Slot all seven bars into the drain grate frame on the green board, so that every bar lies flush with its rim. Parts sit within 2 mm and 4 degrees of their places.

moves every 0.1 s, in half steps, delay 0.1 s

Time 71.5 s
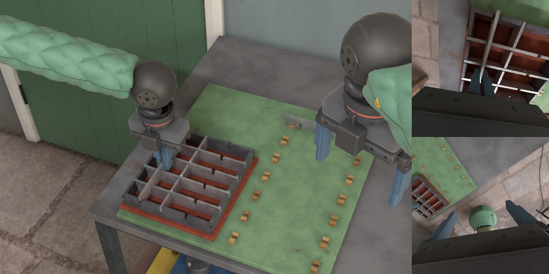C545 R545661390500600500571500429110e579624269 L467731461500600500591500458005e346639471

L499504498
L501498497
hold
L499498498
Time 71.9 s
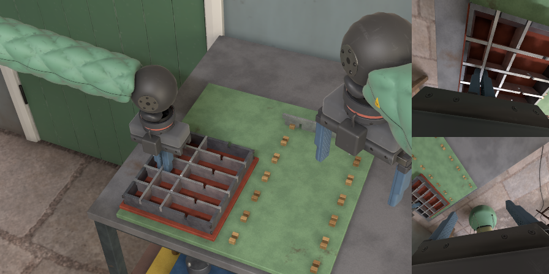C545 R545661389500600500571500429110e579624269 L467733461500600500591500458005e346639471

hold
hold
L499500498500500500517
hold
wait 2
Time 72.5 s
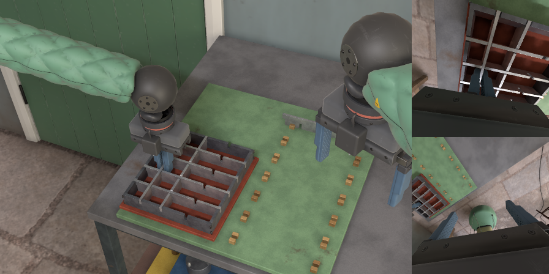C545 R545661389500600500571500429110e579624269 L467733461500600500591500458016e346639471

hold
hold
L500492496
L500484496
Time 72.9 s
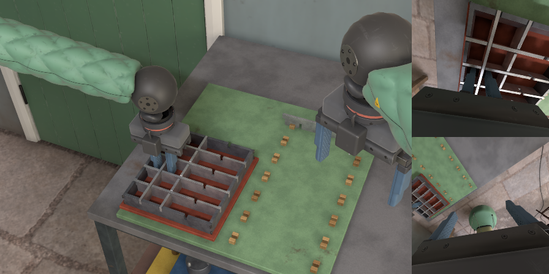C545 R545662390500600500571500429110e579624269 L467733461500600499591500458022e346639471

L501472497
L502458499
L507454501500504500500
L521466504500512500500
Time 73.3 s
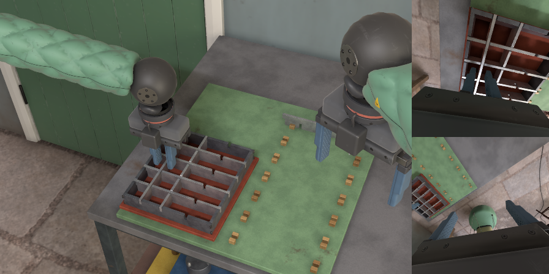C545 R545661390500600500571500429110e579624269 L467727462500600500591500458022e345638470

L542480509500522500500e553490504
L567490516500534500500e582494506
L587494523502544499500e599500506
L604498529502554499500e616508503
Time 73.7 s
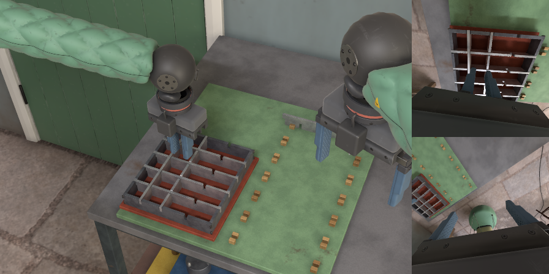C545 R545661389500600500570500429110e579624269 L478724465500600499580499441022e354635471

L616496531502560499500e627514499
L625496532502564499500e635518493
L624496535502564499503e633522488
L626496536502566499500e639526481
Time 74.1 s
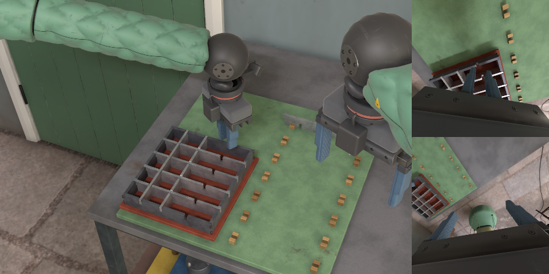C545 R545662390500600500571500429110e579624269 L500724471500600500552500415022e377636471

L621496533502564499500e637534475
L621496533502562499500e636536467
L624498535502562499500e641544459
L619500534501560497500e638546451
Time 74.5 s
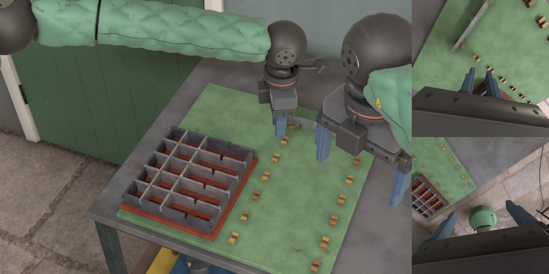C545 R545662389500600500571500429110e579624269 L530724480499600500501500400025e403641466

L600502529501554497500e626544449
L581504524502544499500
L559506517502532499500
L535504512502520499500
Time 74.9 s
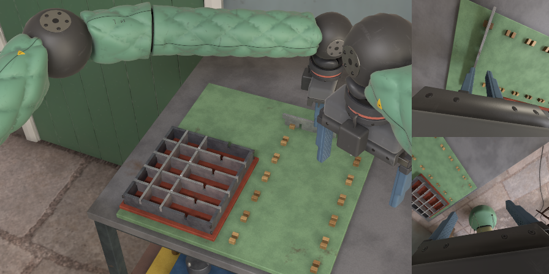C545 R545662389500600500571500429110e579624269 L549725486499600499468499405025e427647457

L514500507502510499500
hold
hold
L497498499
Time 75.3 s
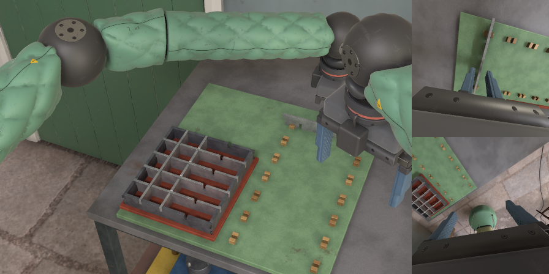C545 R545662389500600500571500429110e579624269 L555726487499600500458500409025e433650454

hold
hold
hold
L494496502
L493496503
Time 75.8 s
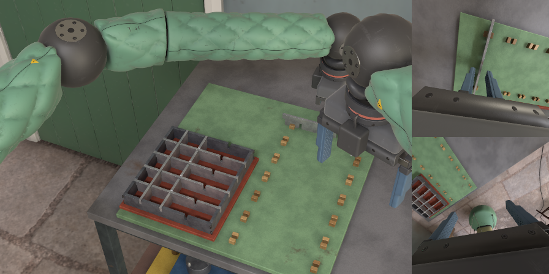C545 R545662389500600500571500429110e579624269 L555726487500600500458500409025e433650454

hold
hold
L497498499
L497504499
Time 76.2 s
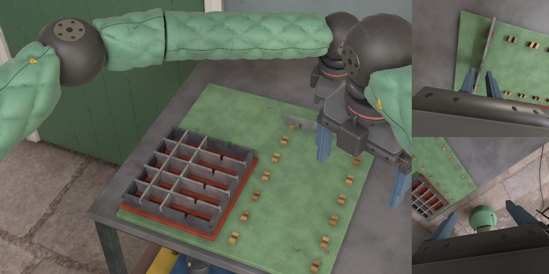C545 R545662389500600500571500429110e579624269 L554726488500600500458500409025e433650454

L497512499
L497522499
L497526499
L497526499e524526484
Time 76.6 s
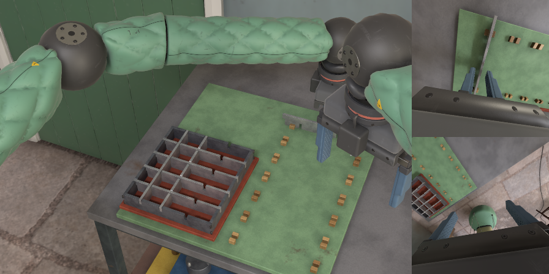C545 R545662389500600500571500429110e579624269 L554730488499600500458500409025e433652454

L497522499
L498512501
L497508499
hold
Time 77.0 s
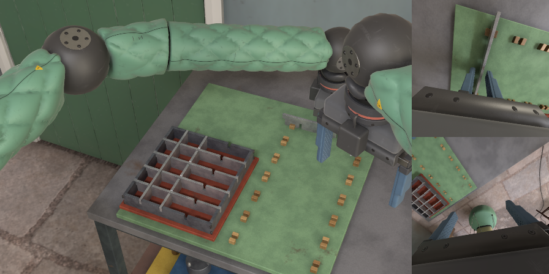C545 R545662389500600500571500429110e579624269 L554735488499600500458500409025e434654454

hold
L496496501499500498475
hold
hold
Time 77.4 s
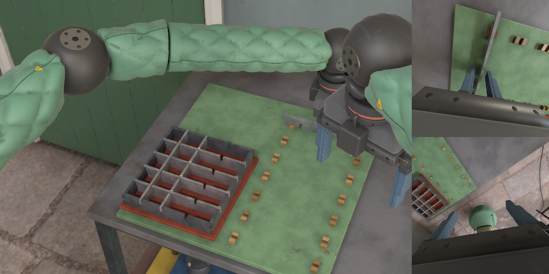C545 R545662389500600500571500429110e579624269 L554735488500600500458500409017e434654454

hold
hold
hold
L497486499
L497474499
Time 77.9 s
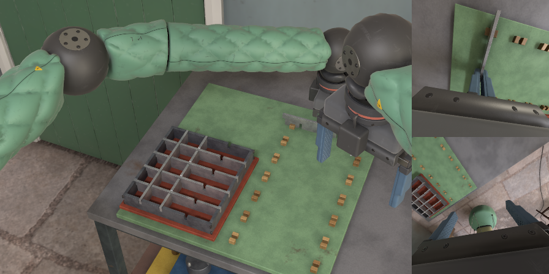C545 R545662389500600500571500429110e579624269 L554735488500600500458500409005e433654454

L497452499
L497434499
L491432495500496500500e512480491
L481444490500490500500
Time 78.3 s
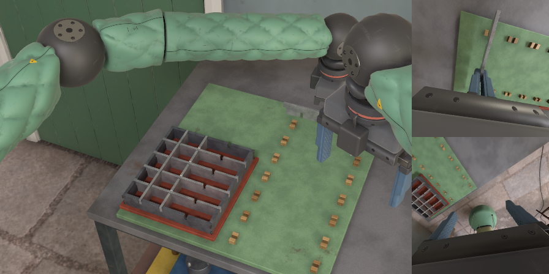C545 R545662389500600500571500429110e579624269 L554725488500600500459500409005e432650454

L468466485500480500500
L451484474500468500500
L431494463500454500500e446488526
L416494456500444500500e430486530
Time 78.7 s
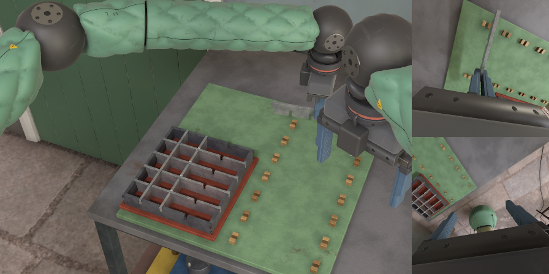C545 R545662389500600500571500429110e579624269 L547720483500600501476501403005e424644458

L404494448500436500500e424486530
L400496443497432499500e422484527
L396498440497430499500e419482524
L395498441498428501500e419482519
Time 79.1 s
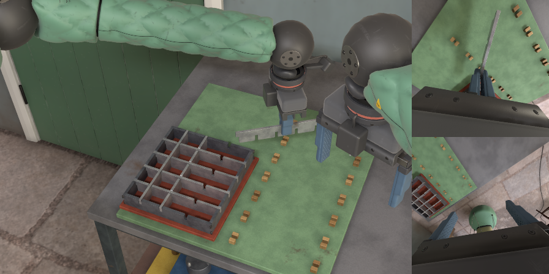C545 R545661389500600500571500429110e579624269 L529719474501600501517501401005e404638465

L395496441498428501500e422488516
L397498442498430501500e423492513
L403502446498434501500e433494510
L411508449498438501500e438496507
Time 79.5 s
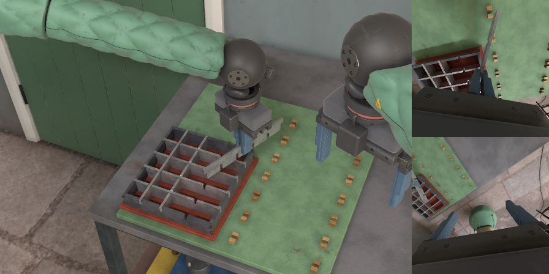C545 R545661389500600500571500429110e579624269 L505720460501600501569500428005e384632469

L427512458500450500500
L446514468500462500500
L465510477498476501500
L480502488498488501500
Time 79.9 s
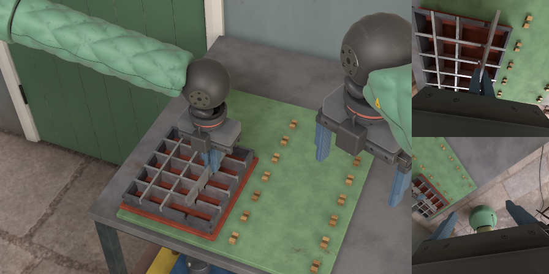C545 R545661389500600500571500429110e579624269 L491723452501600501589500455005e371631470

L491498495
hold
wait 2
L501496497
L502496495
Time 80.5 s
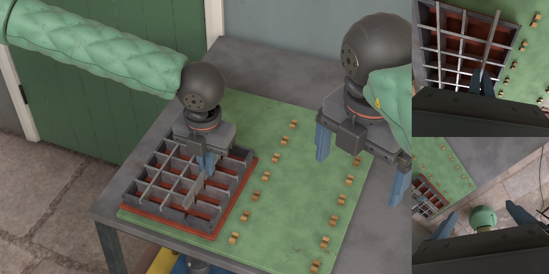C545 R545662389500600500571500429110e579624269 L489724451500600500591500458005e369632471

L502494495
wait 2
L499496498
hold
L499500498503498501500
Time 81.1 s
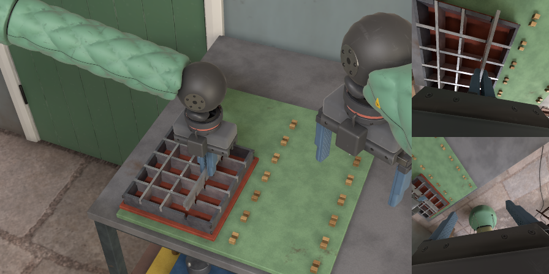C545 R545662389500600500571500429110e579624269 L490724451500600500591500458005e369632471

L499502498
L499506498
L499508498
L499512496
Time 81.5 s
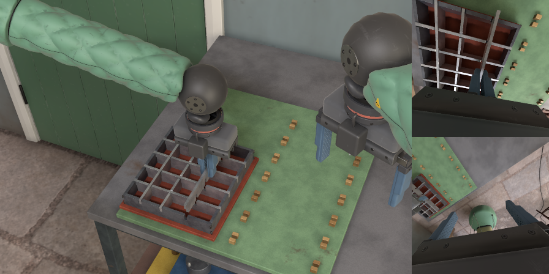C545 R545662389500600500571500429110e579624269 L490725451500600501591501459005e370632471

L499516496
L499520498e518512501
L500520500e518512501
L499516498e518516501
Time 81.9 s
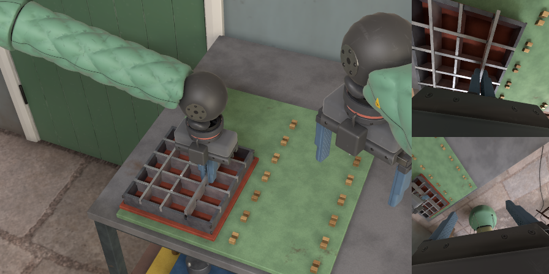C545 R545661389500600500571500429110e579624269 L490729451500600501591501459005e371634471

L499518498e512516502
L499510498
L499506498
L499500498
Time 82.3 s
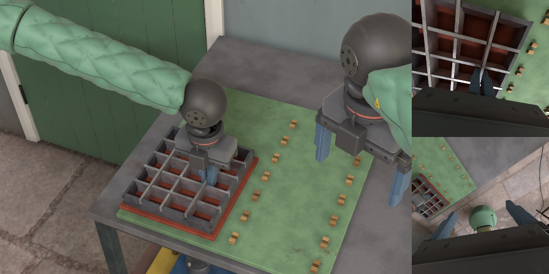C545 R545662389500600500571500429110e579624269 L490733451500600502591500458005e372635471

hold
hold
L499500498498500501517
hold
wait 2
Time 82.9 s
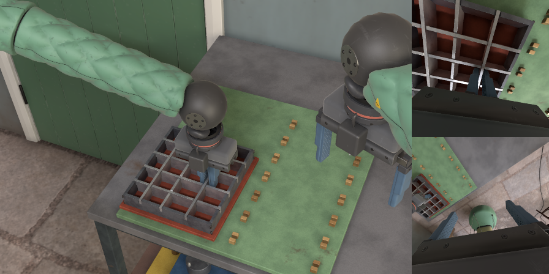C545 R545662389500600500571500429110e579624269 L490733451500600502591501458021e372635471

L499492498
L499482498
L499468498
L499448498
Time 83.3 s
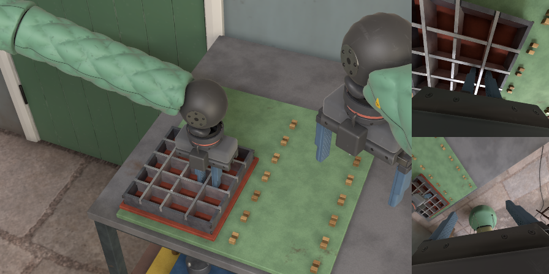C545 R545662389500600500571500429110e579624269 L490732451500600501591501458022e372635471

L499432498e499476496
L499416498e500468494
L499406498e497464493
L499406496e500472494
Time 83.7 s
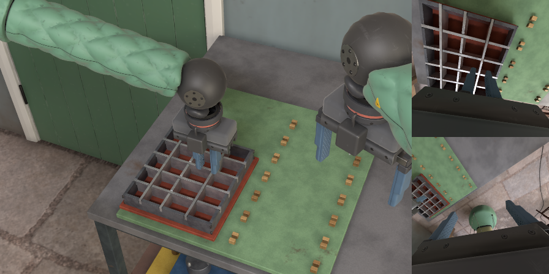C545 R545661389500600500571500429110e579624269 L490719451500600501591500458022e369629470

L499410498e501472493
L500426500e504476494
L501442497e507484495
L499462498e510494498
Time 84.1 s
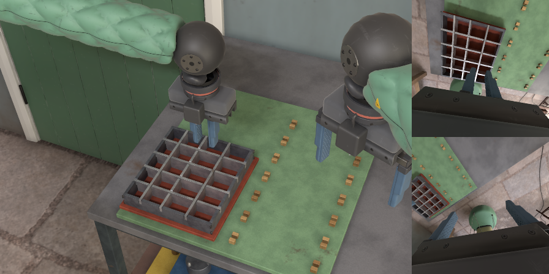C545 R545662389500600500571500429110e579624269 L490701451500600501591500458022e366622468

L499482498e511500500
hold
hold
hold
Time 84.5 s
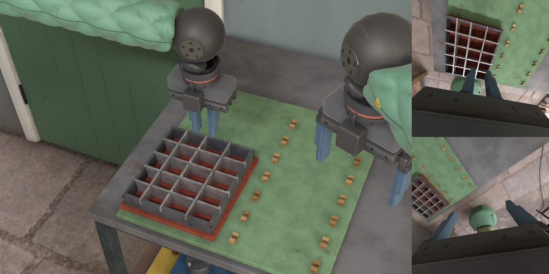C545 R545662389500600500571500429110e579624269 L490696451500600501591500458022e366620468

hold
hold
hold
hold
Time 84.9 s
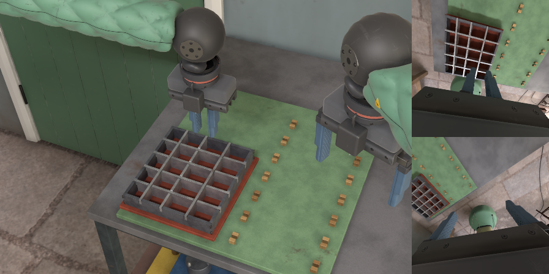C545 R545662389500600500571500429110e579624269 L490696451500600501591500458022e366620468

hold
hold
hold
hold
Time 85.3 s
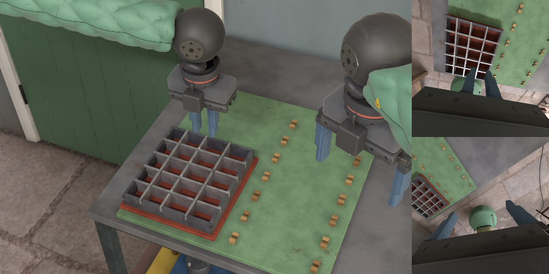C545 R545662389500600500571500429110e579624269 L490696451500600501591500458022e366620468

done
